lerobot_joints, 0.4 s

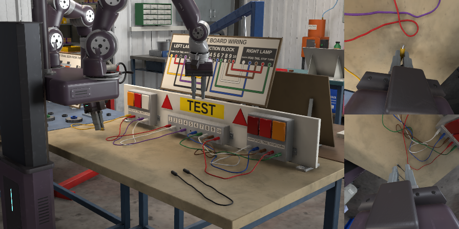R joints 40 16 19 116 16 30 -99, 333 -377 262, 10 10 -99, 70 -71 0, 21. L joints 16 21 76 85 -83 -14 -7, 303 201 45, 6 -23 -97, -96 -27 0, 11. Torso joints 875. Base. Camera -802 -1442 530, 67 71 -21, 73 -69 0
{"right_j1.pos": 40.2, "right_j2.pos": 15.6, "right_j3.pos": 19.1, "right_j4.pos": 115.8, "right_j5.pos": 16.5, "right_j6.pos": 29.6, "right_j7.pos": -99.1, "right_grip.pos": 22, "left_j1.pos": 15.7, "left_j2.pos": 21.1, "left_j3.pos": 75.7, "left_j4.pos": 85.1, "left_j5.pos": -83.0, "left_j6.pos": -14.1, "left_j7.pos": -7.1, "left_grip.pos": 12, "t1.pos": 875.2, "forward.pos": 0.0, "left.pos": 0.0, "turn_left.pos": 0.0}

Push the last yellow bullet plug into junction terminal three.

{"right_j1.pos": 40.1, "right_j2.pos": 15.6, "right_j3.pos": 19.1, "right_j4.pos": 115.8, "right_j5.pos": 16.5, "right_j6.pos": 29.6, "right_j7.pos": -99.2, "right_grip.pos": 22, "left_j1.pos": -3.4, "left_j2.pos": 16.3, "left_j3.pos": 62.5, "left_j4.pos": 97.4, "left_j5.pos": -68.4, "left_j6.pos": -12.3, "left_j7.pos": 15.6, "left_grip.pos": 0, "t1.pos": 875.3, "forward.pos": 0.0, "left.pos": 0.0, "turn_left.pos": 0.0}
